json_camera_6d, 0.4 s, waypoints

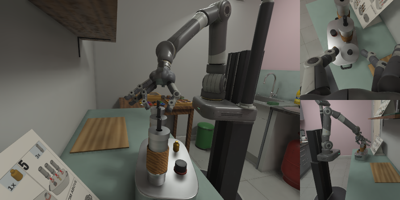R 33 23 561, -16 91 -37, -97 -8 21, 65, tips 0 -46 176, 30 125 156, 0 43 177, -30 125 156. Base. Camera 419, 4 -97 -24
{"arm": {"position": [0.033, 0.023, 0.561], "rotation": [-0.163, -0.398, -0.903, -0.973, -0.084, 0.214], "gripper": 0.065, "thumb": [0.000, -0.046, 0.176], "index": [0.030, 0.125, 0.156], "middle": [0.000, 0.043, 0.177], "ring": [-0.030, 0.125, 0.156]}, "base": [0.000, 0.000, 0.000]}

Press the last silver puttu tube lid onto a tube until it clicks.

{"arm": {"position": [0.032, 0.013, 0.560], "rotation": [-0.147, -0.408, -0.901, -0.972, -0.108, 0.208], "gripper": 0.066, "thumb": [0.000, -0.046, 0.176], "index": [0.030, 0.126, 0.157], "middle": [0.000, 0.043, 0.177], "ring": [-0.030, 0.126, 0.156]}, "base": [0.000, 0.000, 0.000]}
